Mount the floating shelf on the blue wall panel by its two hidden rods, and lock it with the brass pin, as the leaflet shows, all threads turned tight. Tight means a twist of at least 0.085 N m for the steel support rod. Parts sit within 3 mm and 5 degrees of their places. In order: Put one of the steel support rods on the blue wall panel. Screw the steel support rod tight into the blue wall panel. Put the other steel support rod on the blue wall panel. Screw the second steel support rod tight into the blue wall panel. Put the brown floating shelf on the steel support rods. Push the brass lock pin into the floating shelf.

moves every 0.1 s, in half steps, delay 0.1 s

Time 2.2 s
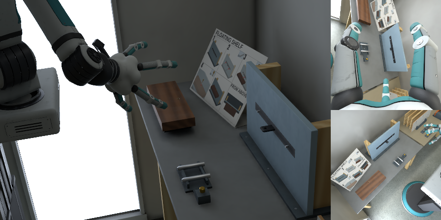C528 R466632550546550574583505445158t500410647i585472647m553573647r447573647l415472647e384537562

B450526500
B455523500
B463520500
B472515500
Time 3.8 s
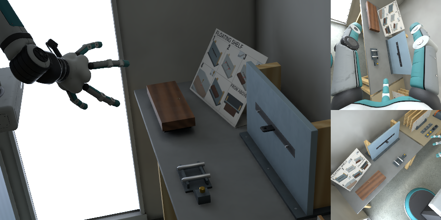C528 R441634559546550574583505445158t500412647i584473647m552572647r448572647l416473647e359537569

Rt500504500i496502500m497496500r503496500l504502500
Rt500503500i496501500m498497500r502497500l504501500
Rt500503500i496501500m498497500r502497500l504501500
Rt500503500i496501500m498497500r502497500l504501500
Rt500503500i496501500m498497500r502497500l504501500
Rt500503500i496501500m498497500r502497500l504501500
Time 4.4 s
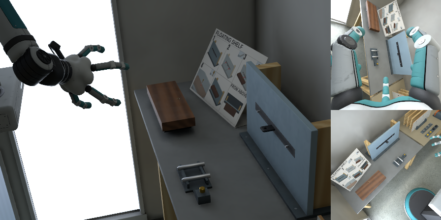C528 R442634559546550573583505445143t500420647i574476647m546564647r454564647l426476647e360537569

Rt500503500i497501500m498497500r502497500l503501500
Rt500503500i497501500m498497500r502497500l503501500
R500504500497498501500t500503500i497501500m498497500r502497500l503501500
R501516498494496500500t500503500i497501500m498497500r502497500l503501500
R503528497487494500500t500503500i497501500m498497500r502497500l503501500
R506540495482490503500t500503500i496501500m498497500r502497500l504501500
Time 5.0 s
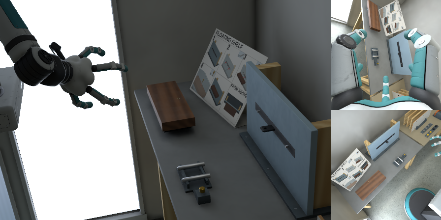C528 R442637558544552573584504446134t500425647i570477647m544560647r456560647l430477647e361537568

R510552495476486503500t500503500i496501500m498497500r502497500l504501500
R511566493472482502500t500503500i496501500m498497500r502497500l504501500
R512574489466478502500t500503500i496501500m498497500r502497500l504502500
R513582485460474500500t500503500i496502500m498497500r502497500l504502500
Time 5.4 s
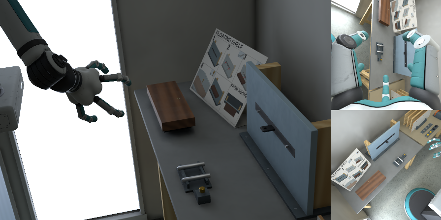C528 R444650557535566566590496457126t500428647i566478647m541557647r459557647l434478647e368540564

R518586483456470499500t500503500i496502500m498497500r502497500l504502500
R522590477453464496500t500503500i496502500m497497500r503497500l504501500
R529590475450458493500t500503500i496501500m497497500r503497500l504501500
R535590475448452492500t500504500i496501500m497497500r503497500l504501500
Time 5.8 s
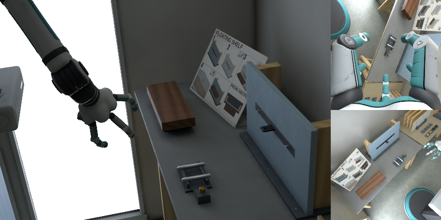C528 R448670552522585548597484484118t500432647i561480647m539553647r461553647l438480647e379544561

R544586474447448490500t500504500i496501500m498496500r502496500l504501500
R553582477448444486500t500504500i496501500m498496500r502496500l504501500
R564576484447440482500t500503500i496501500m498496500r502496500l504501500
R575568494448436478500t500503500i496502500m497496500r503496500l504502500
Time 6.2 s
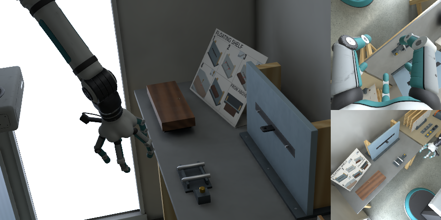C528 R459689546516597521592478532108t500437647i557481647m536549647r464549647l443481647e393551561

R584560507451434476500t500503500i496502500m497496500r503496500l504502500
R590554521453432475500t500504500i496502500m497496500r503496500l505502500
R592548535458432474500t500504500i495501500m497496500r503496500l505501500
R591542551461432471500t500504500i495501500m497496500r503496500l505501500
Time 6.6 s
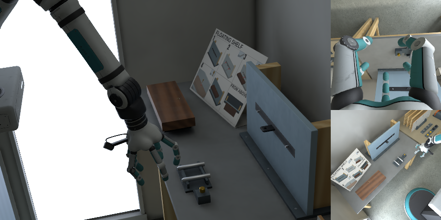C528 R479703547528596497560485579098t500441647i553483647m533545647r467545647l448483647e406560566

R588536567465432470500t500505500i495501500m497496500r503496500l505501500
R581530577469436472500t500505500i495502500m497496500r503496500l505502500
R571524587473440471500t500505500i495502500m497496500r503496500l505502500
R561520592477444472500t500505500i495502500m497496500r503496500l505502500
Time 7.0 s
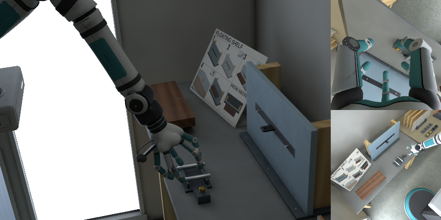C528 R498711562550586493513500599087t500446647i547485647m530540647r470540647l453485647e416570574

R549518593482448476500t500505500i495502500m497496500r503496500l505502500
R537516589486454477500t500505500i495502500m497496500r503496500l505502500
R527512582490460478500t500506500i494502500m496495500r504495500l505502500
R518508570491466482500t500506500i494502500m496496500r504496500l506502500
